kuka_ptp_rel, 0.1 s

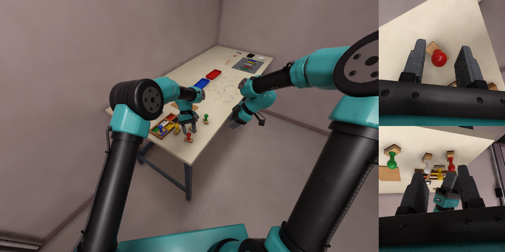R joints 5 23 108 13 42 -90, 554 -288 181, 14 47 -87, -96 27 0, 43. L joints -28 61 74 3 77 43, 593 -77 100, -49 -10 -86, -20 98 0, 43. Camera 50 -10 703, 69 -8 -72, -12 -99 0

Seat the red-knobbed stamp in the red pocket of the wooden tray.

L: PTP_REL {A1 0.18, A2 0.32, A3 0.10, A4 -0.09, A5 -0.41, A6 -0.14}
